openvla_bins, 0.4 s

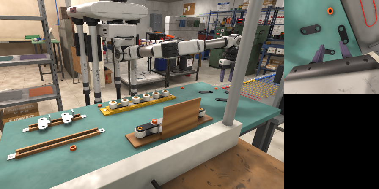R 498 -88 1027, -3 92 39, 98 -5 19, 47. Base. Camera 399, 2 -92 -38

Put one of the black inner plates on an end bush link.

163 136 139 128 96 115 110 128 128 128
